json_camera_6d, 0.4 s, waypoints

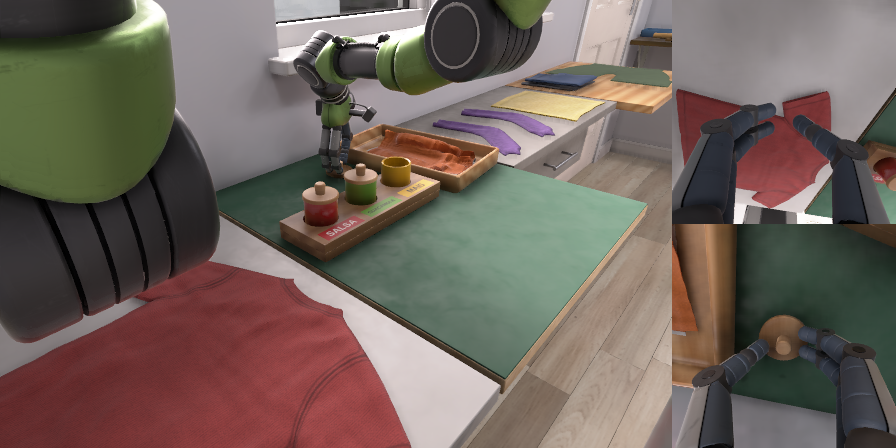R 6 -135 945, 3 86 50, -39 47 -79, 32, tips 0 -25 145, 12 24 147, -12 24 147. L -313 -17 553, 3 87 50, 55 -43 72, 19, tips 0 19 145, 12 -17 146, -12 -17 147. Base. Camera 1173, -3 -87 -50
{"right": {"position": [0.006, -0.135, 0.945], "rotation": [0.920, 0.171, -0.352, -0.390, 0.475, -0.789], "gripper": 0.032, "thumb": [0.000, -0.025, 0.145], "index": [0.012, 0.024, 0.147], "middle": [-0.012, 0.024, 0.147]}, "left": {"position": [-0.313, -0.017, 0.553], "rotation": [-0.835, -0.255, 0.488, 0.549, -0.431, 0.716], "gripper": 0.019, "thumb": [0.000, 0.019, 0.145], "index": [0.012, -0.017, 0.146], "middle": [-0.012, -0.017, 0.147]}, "base": [0.000, 0.000, 0.000]}

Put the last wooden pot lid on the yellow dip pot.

{"right": {"position": [0.007, -0.133, 0.945], "rotation": [0.920, 0.172, -0.351, -0.390, 0.475, -0.789], "gripper": 0.023, "thumb": [0.000, -0.020, 0.145], "index": [0.012, 0.019, 0.147], "middle": [-0.012, 0.019, 0.147]}, "left": {"position": [-0.313, -0.017, 0.553], "rotation": [-0.835, -0.254, 0.488, 0.549, -0.431, 0.716], "gripper": 0.019, "thumb": [0.000, 0.019, 0.145], "index": [0.012, -0.017, 0.146], "middle": [-0.012, -0.018, 0.147]}, "base": [0.000, 0.000, 0.000]}
